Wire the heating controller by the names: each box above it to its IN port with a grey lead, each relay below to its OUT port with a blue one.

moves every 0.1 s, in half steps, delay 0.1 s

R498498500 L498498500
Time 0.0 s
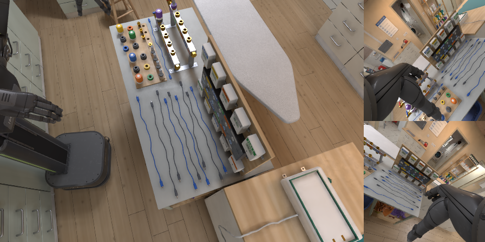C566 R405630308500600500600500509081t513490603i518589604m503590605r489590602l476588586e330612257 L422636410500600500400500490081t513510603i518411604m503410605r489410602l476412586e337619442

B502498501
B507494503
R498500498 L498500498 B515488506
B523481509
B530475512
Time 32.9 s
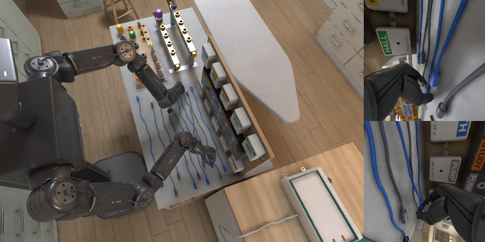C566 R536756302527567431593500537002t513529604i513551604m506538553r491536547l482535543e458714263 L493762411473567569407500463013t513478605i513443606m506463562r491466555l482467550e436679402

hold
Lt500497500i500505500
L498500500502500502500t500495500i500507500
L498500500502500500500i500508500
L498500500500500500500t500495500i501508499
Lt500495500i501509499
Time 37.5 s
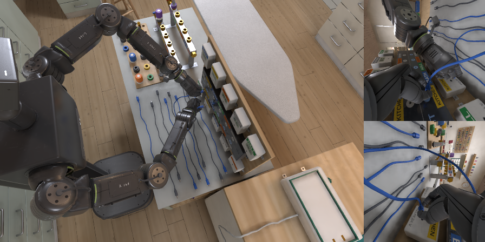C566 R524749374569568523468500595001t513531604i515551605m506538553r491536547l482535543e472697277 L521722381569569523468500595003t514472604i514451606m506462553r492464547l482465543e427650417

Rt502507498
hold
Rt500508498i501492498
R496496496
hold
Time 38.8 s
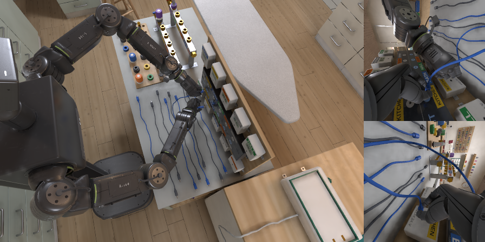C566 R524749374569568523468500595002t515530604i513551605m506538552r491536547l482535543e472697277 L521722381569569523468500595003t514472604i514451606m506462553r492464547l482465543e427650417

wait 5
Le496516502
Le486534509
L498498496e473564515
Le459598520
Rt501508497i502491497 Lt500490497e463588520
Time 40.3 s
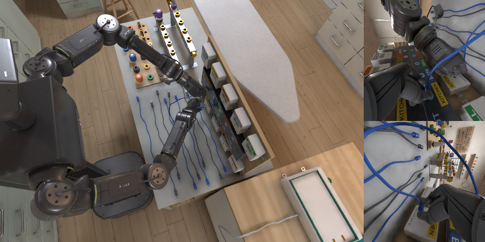C566 R524748374569568523468500595002t513530604i514550605m506538553r491536547l482535543e472697277 L524721381569567528463500593003t513472604i514451606m506462553r492464547l482465543e421667419

Lt502482493i504519492
Lt502488496i502513495
Lt502491497i501510496
Lt502490497
R502498500 L502498498
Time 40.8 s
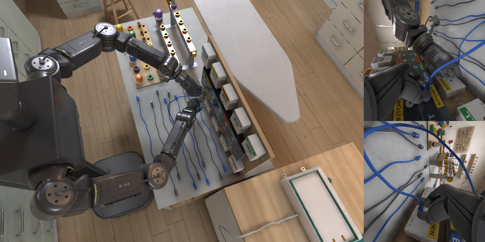C566 R524749374569568523468500595002t513530604i514550605m506538553r491536547l482535543e472697277 L522722381569569523468500595002t512472604i513452606m506462553r492464547l482465543e418674419

R508498502 L508498496
R514496501 L512498497
R514496499 L512498497
R512498499 L512498499
R510496500 L510496502
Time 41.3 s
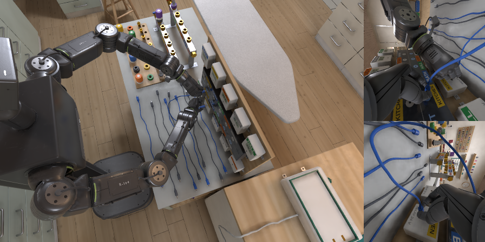C566 R526749374569568523468500595002t513530604i514550605m506538553r491536547l482535543e473696279 L523722381569569523469500595003t512472604i514451606m506462553r492464547l482465543e419674418

R510496500 L510496502
R510496500t501510497i501491497 L508498502
Rt501512496i501489496 L508500502
Rt500514496i501487495 L506500500t502487496i501512496
R506500498t501515495i502485494 Lt502485495i501514495
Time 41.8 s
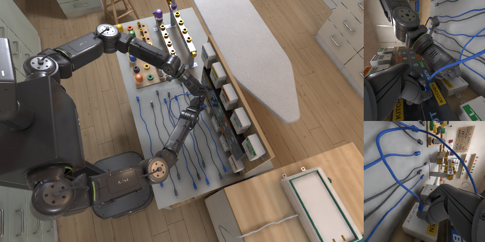C566 R527748375569568523468500595001t514530604i514550605m506538553r491536547l482535543e473694281 L525722382569569523469500595003t513472604i514452606m506462553r492464547l482465543e421674417

Rt501517493i503483493 Lt502483494i502516494
Rt501519492i504481492 Lt502482493i503518493
Rt500519492 Lt502480492i504520492
Lt502479492i504521491
hold
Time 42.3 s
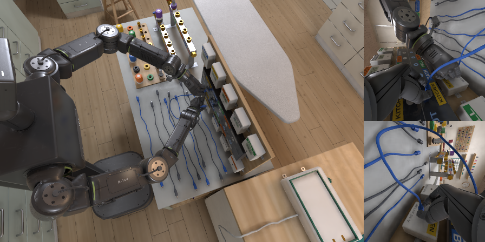C566 R528748375569568523468500595001t514530604i513550605m506538552r491536547l482535543e473693281 L525722382569569523469500595002t514471604i514452606m506462553r492464547l482465543e421674417

R504500496504500492500t501524489i505477489 L502502500502500492500t503474488i506526487
R502502496509498480500t501525488i505475488 L502504500507502480500t503473487i506527486
R502504494513498469500 L500504500511502468500
R502504494514496463500i505475487 L500504500512504461500i506528485
R504504494512496461500 L500504500512504461500
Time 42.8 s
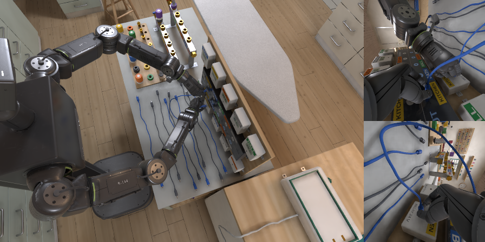C566 R528748375574562526467499594000t514531604i513550605m506538552r491536547l482535543e472697280 L525722382575562524469500595001t514470604i513452606m506462553r492464547l482465543e419676417

R504504496512496463500 L500504500510504464500
R508504496511498469500 L504502500509504470500
R512502497 L510500502
R516500499 L514500503
R518500501 L518498505
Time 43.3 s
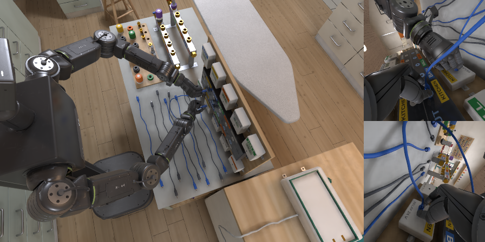C566 R528749375585542532465500594000t515531604i514550605m506538553r491536547l482535543e465704279 L525723382587543525472501596001t515470604i513451606m506462553r492464547l482465543e415681417

R520498499 L518496507t500474488
L514496509
L512496505
R514502501t499524488 L512500501
hold
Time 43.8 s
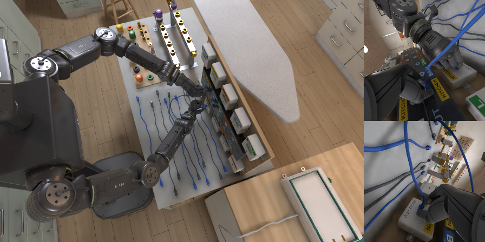C566 R529748375585541533464499593000t515531604i514550605m506538553r491536547l482535543e465703280 L527722383588541525473501596001t516470604i513451606m506462553r492464547l482465543e417678417

R514502499 L510500504
hold
Lt499474488
Rt498524489
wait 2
R506502498t497522490i504476488 L504500500t497476489i505527486
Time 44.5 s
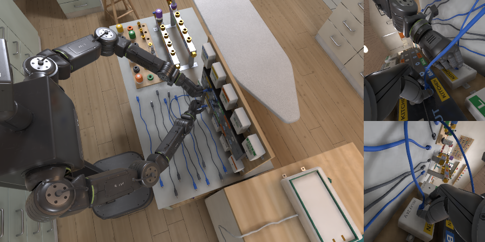C566 R529748375585540533464499593000t515531604i514550605m506538553r491536547l482535543e465703281 L527722383588541525473501596001t515470604i513451606m506462553r492464547l482465543e417678417

R498502498t497519492i504479490 L498500498t497479491i505524488
R492502496t496517493i503481492 L492500496t496481492i504523489
R488502497t497516494i503482493 L490500494t497482493i504521491
Rt498515494i503483493 Lt497483493i504520491
Ri503484493 Lt498486495i503517493
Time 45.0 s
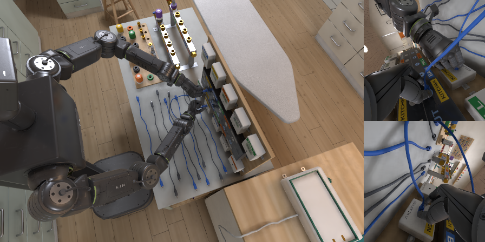C566 R529749375585541532465499594001t512530604i514550605m506538553r491536547l482535543e464705279 L526723382588541525472501596002t513471604i513451606m506462553r492464547l482465543e415681417

R492498496t499514495i502485494 Lt498492497i502511496
Rt499512496i502487495 Lt498494498i502509497
Rt500514495i501486495 Lt498491497i502511496
L494496496t499489497i502512496
R494496496t500508498i501493498 Lt500495498i501506498
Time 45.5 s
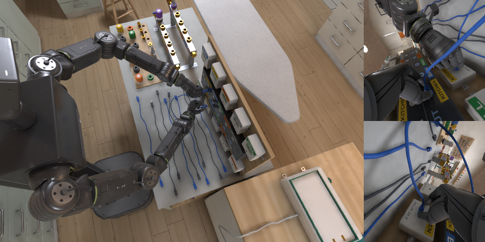C566 R528749375586540532465499594001t511530604i513550605m506538552r491536547l482535543e463706279 L526723382588541525472501596003t511472604i514451606m506462553r492464547l482465543e414683417

R492494496t501500500i500500499 L492494494t501500500i499500500
R488490495t500499500i500501500 L488492495t501501500i500499500
R482482491t500499500i500502500 L484488493t501502500i500499500
R471470483498500504500t500498500i500502500 L476480493500500502500t500502500i500498500
R461456478496500508500t500495500i499504500m500500501r500499501l500500501 L468472491498500508500t500503500i500498500
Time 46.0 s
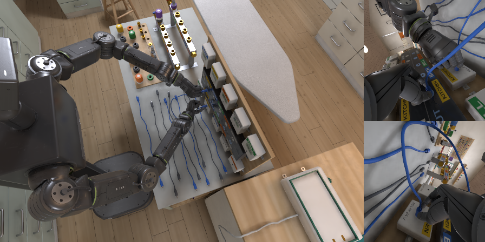C566 R526748375586540532465500594004t511528604i513551605m506538553r491536547l482535543e462707277 L524722382588541525472501596006t512473604i513449606m506462553r492464547l482465543e412684417

R453436470495500516500t501494500i499504500m500500502r500498503l501498502 L456464492497500516500t500505500i499493499m500501504r500500502l500501503
R444416464491500522500m500498506r500499505l500499504 L441460489495500524500t500503500i499495499r500501503
R442398457489500529500t502498500i500502500m500499504l500499503 L428458491493500530500t501502500m500501506r500502504l500501505e461470530
R440386451487500533500m499499506r500500502 L418464496492500534500i500499500r500501505
R443386438489504532500r500500502l500500501 L412474502491494532500m499499503r500500503
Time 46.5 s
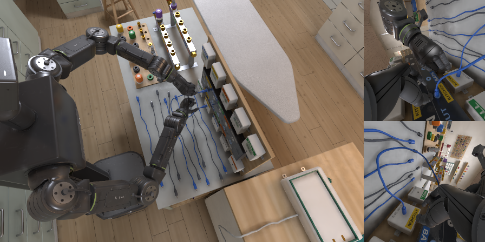C566 R516733368579553530465500594011t512522604i513556605m506536557r492534552l482533547e463710266 L514715381581553524472500596012t512477604i512443605m506464558r492466551l482466547e406681421

R449398424491512528500m500500504l500500501 L412486512491486526500m499499503r500500503l500500501
R458420406493526520500m500500502r500500502 L415496520493474520500m500500502l500500501
R465446393497538512500r500500502l501500501 L419504526497464512500i500501500m500500503r500500502
R475466385498546504500m500501501l501500501 L423506529498456506500l501501502
R481484381500548502500r500500502l500500501 L427510533500452500500m500500501r500500501l501501501
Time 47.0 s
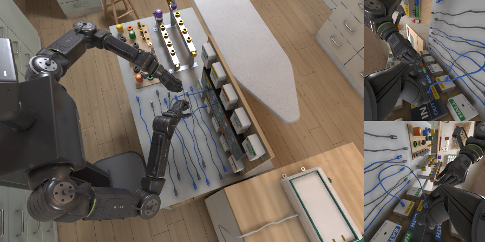C566 R507717351573567516479500598011t513522604i513557605m505536562r492534554l482533548e465710255 L496714385568567531458499591012t513478604i513443606m505463562r492466555l481466549e394677426

R487498378500550500500l500500501 L432512537500450500500
R491506376500552500500l500500501 L434514541500448498500
R497514378500552500500 L440518545500448498500
R505520378498552500500 L444526547500450498500
R513526379498552500500l501500501 L458538546500450500500
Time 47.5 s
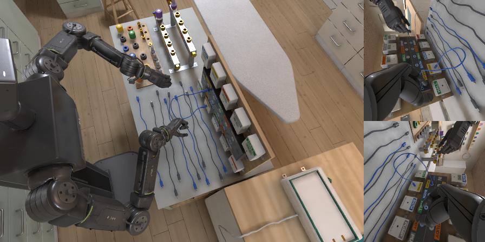C566 R505717329574567494509499600012t513522604i513557605m505537562r492534556l482533549e456715242 L483717393555567551432500573012t513478604i513443606m505463562r492466555l482467550e381678426

R521530383498550500500 L478552541500450500500
R533538386498550500500 L504562534502450500500
R545544394500552498500 L527566523502450500500
R558552401500552498500 L542568510502450502500
R566558411500552498500 L550568498500450502500
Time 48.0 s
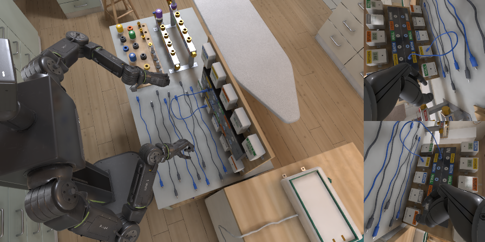C566 R511724303566567466546500589012t513522604i513557605m505537562r492534556l482533550e447717232 L480728402532567567409500543012t513478604i513443606m505463562r492466555l482467550e380688422

R573564421498550500500 L551568486500450502500
R575570429498550500500 L549568474500450500500
R571576437498548500500e505506530 L542566464500452500500e582572410
R560580447500546500500e506506536 L536560458502456500500e574562409
R544578460500538498500 L528550459502464500500e558554409
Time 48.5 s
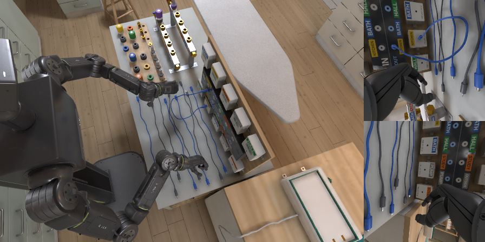C566 R525738287550567445573500568012t513522604i513557605m505537562r492534556l482533550e445719233 L489742400506567574400500509012t513478604i513443606m505463562r492466555l482467550e395706407

R529570475500526498500 L520540461500474500500e538548416
R515552487500514498500 L511528471e521536437
R506530494 L505516482500494500500e510522462
R500512498500502500500
R498504500
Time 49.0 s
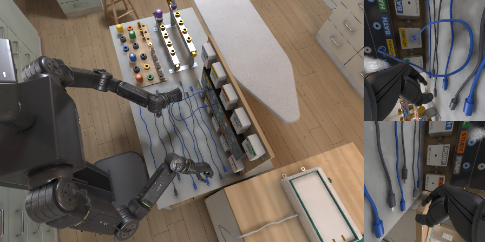C566 R530749283542567438583500556012t513522604i513557605m505537562r492534556l482533550e445720238 L492749394495567574400500494012t513478604i513443606m505463562r492466555l482467550e403715393

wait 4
L496500500
R500500502 L496500502
hold
hold
R498498500
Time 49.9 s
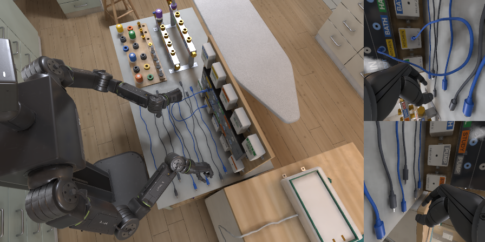C566 R530750283542567438583500556012t513522604i513557605m505537562r492534556l482533550e445720239 L492749394495567574400500494012t513478604i513443606m505463562r492466555l482467550e403715392

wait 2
R498508500500510500500 L500508498500490500500e507510476
R500518500500518500500e494510540 L502518500500482500500e512520455
R502528500500526500500e487516561 L504530500500474500500e517526439
R502534500500530500500e489514565 L504534500500472500500e521524431
R500534500500530500500 L504532500500472500500e521520431
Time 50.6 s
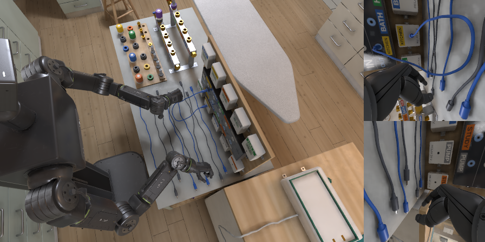C566 R530752283537567435587500549012t513522604i513557605m505537562r492534556l482533550e444722244 L492752394489567574401500486012t513478604i513443606m505463562r492466555l482467550e404717387

R500530500500526500500 L502530498500476500500e519516437
R500530500500518500500 L500532496500482500500
R498532500500512498500 L498532498502488500500
R498530500 L498530498
R498526500 L498526500
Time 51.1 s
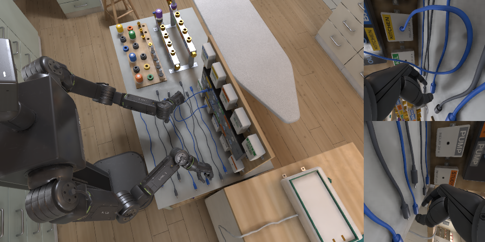C566 R530759283525567430594500534012t513522604i513557605m505537562r492534556l482533550e444722253 L493759394478567571404499470012t513478604i513443606m505463562r492466555l482467550e407721376

R498516500500500500500
L498508500
hold
hold
hold
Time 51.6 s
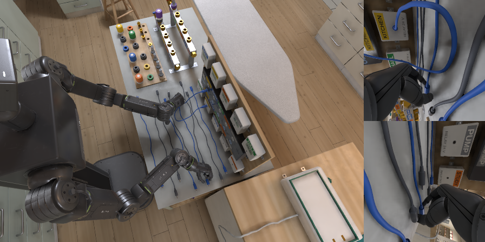C566 R530762283525567430594500533012t512522604i513557605m505537562r492534556l482533550e444722254 L493762394477566571405500469012t512478604i513443606m505463562r492466555l482467550e408721374

Rt501499500
R500500498498500500500t500504500i500496500 Lt500496500i500506500
L500500500502500500500
Ri500496500 Li501507499
Rt501504500i501495500 L498500500500500500500t500496500i501508499
Rt501504500 Li501507499
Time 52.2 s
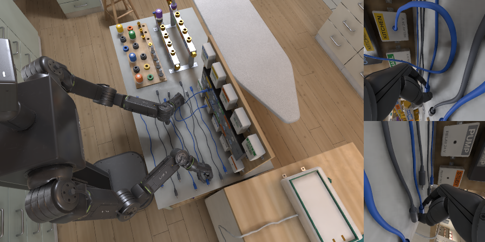C566 R530762283525566429594500533007t512526604i513554605m505537562r492534556l482533550e444722254 L493762394477566572405500469007t512474604i513447606m505463562r492466555l482467550e408721374

Ri501494500 L496500498500500500500t500496500i501506500
Rt500504500i501493500 Li501506498
Rt500501500i500496499 L498500500498500500500t501488496i502514495m500500498r500500498l500500499
R496494498502500500500t501508498i502490497m500500499r500500499l500500499 L498494500t502480493i504522491m500500497l500500498
R496482498t502515494i503483493m500500497r500500497l500500498 L496482498t503478491i505523490r500500497l501500498
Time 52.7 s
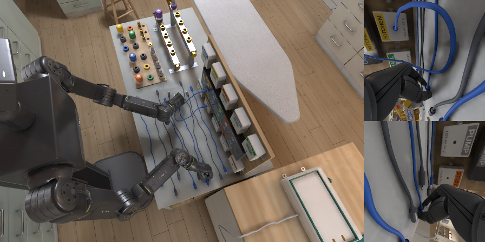C566 R530762283525566429594500533003t512529605i513552607m505537562r492534556l482533550e444722254 L493762394477566572405500470003t512472605i513451606m505463562r492466555l482467550e408721374

R490466496502496500500t502518492i503482492 L490466496500504500500t502482493i504520492m500500497l501500498
R484456497500486500500t501511496i502489496m500500497l500500498 L484456493500514500500t501488496i502513495m500500497r500500498l501500498e470508503
R468452493500476500500t501509497i502492497m500500497r500500498l501500498e460512466 L471450487500524500500t501490497i502511496r500500498l500500498e446516500
R452450490500466500500r500500498e434518461 L455450480500534500500m500500497r500500498l500500498e422524491
R435456483500460500500t501510497i501491497m500500497r500500498l500500498e418518448 L439456475500540500500t501487496i502513495r500500498l500500498e401524488
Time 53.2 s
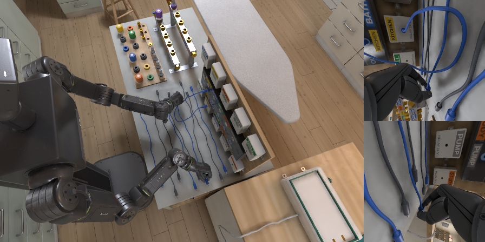C566 R528756283529567432592500539001t513529604i513550605m506537558r492534553l482533547e441723250 L491756393482567572403500475002t512472605i513452606m505463557r492466552l483467546e403722375

R421464479500456500500t501512496i501488496r500500498l500500498 L427466471500544500500t502485495i503515494m500500498r500500498e385522487
R413476478500454500500t502514495i502486495m500500498r500500498 L418476468500546500500t502483494i503517493m500500498r500500498l500499498e378512497
R409484478500452500500t502516494i503484494m500500498r500500498l500501498 L414484464500548500500t502481493i503519492m500500498
R405488486500452500500t502518493i503482493m500500498r500500498 L414482462502548500500t502479492i503521491m500499498r499499499
R406488494500452502500t502520492i503481491m500500498r500501498 L418476460500548500500t503478491i504522490l500499499
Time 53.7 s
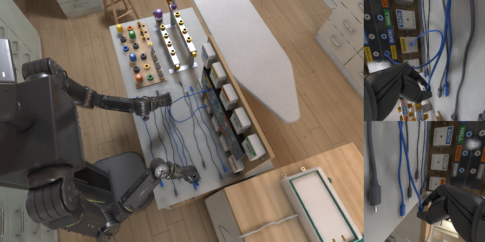C566 R514750279548567444576500565001t513530604i514550605m506537555r492534550l482533545e425725234 L478750387504568574400500506002t512472605i514452606m506463554r492466549l482466544e381725375

R412482512500452502500m500501498l500501499 L432462459500548500500r500499499
R425474531500452502500 L450446460498548502500r500499499
R444468549500452502500r500501499 L474432465500548502500
R467464564500452502500 L497424472500548502500
R487466573500452502500 L515420479500548500500
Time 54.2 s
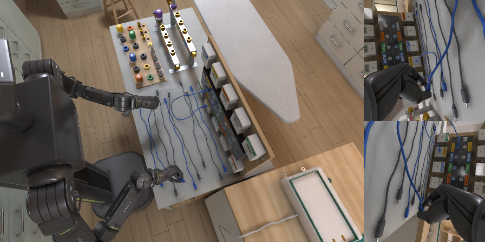C566 R498745283564567463550500586001t513529604i513549605m506538553r492535548l482535543e419718217 L466741379528567568408500539002t511472604i513453606m506462553r492465547l482465543e365719387

R501468578500450500500 L529422483498548500500
R514474579500450500500 L539424484498548500500
R522480579502450502500 L547430484498550500500
R530486579502452502500 L555436484498550500500
R536492579502452502500 L563444483498548500500
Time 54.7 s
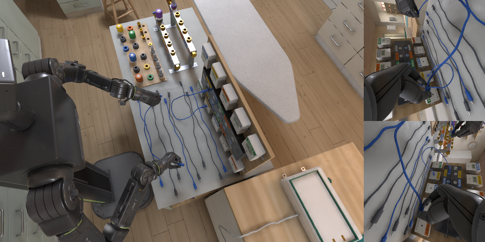C566 R498739299572568486518501598001t513529604i513549605m506538552r492535547l482535543e432715215 L473726374549568555426500567002t511472604i513453606m506462553r492465547l482465543e372710403

R540496578502452502500 L569452481498548502500
R541500576500450502500 L575460481498548500500t502478491r500499499l500499500
R545504578500452502500 L581466480498548500500
R552506580502454502500 L587472478498546500500
R560510585502464500500 L599478476498536500500
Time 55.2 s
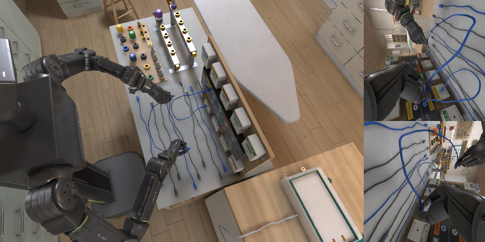C566 R505739316572568511484501599001t513529604i513549605m506538552r492535547l482535543e451710220 L487717370564568535453499588002t510472604i513453606m506462553r492464547l482465543e388701413

R572514595502478500500 L613486471
R578520599 L621502469500510500500t506479492
R582526598 L621520471500504500500
R578528587 L611532479
R571528573 L596534492
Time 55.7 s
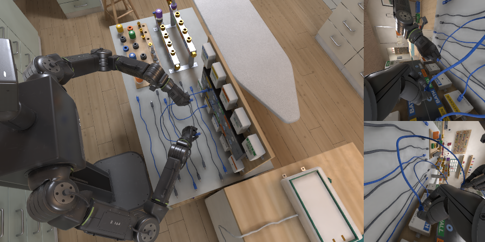C566 R519743336569568523469500595001t513529604i513549605m506538552r492535547l482535543e466706237 L510716364569569524468500595002t509471604i513453606m506462553r492464547l482464543e409699409

R560524553 L578530499
R550520538 L558524503
R535514524t503521491i503482493r499501499 L540514504
hold
Rt502518493i502485494 L508502502t506481493i504519491
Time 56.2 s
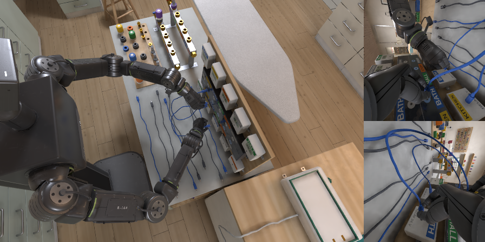C566 R531748347569569523468500595001t513530604i514549605m506538552r492536547l482535543e473702252 L526722364569569523468500595002t509472604i513453606m506462553r492464547l482464543e420699401

Rt501510496i501490496 Lt505488496i502513495
Rt501508498i501491497 Lt505490497i502511496
Lt504489497
Ri501491497 Lt502488497
Rt501509497
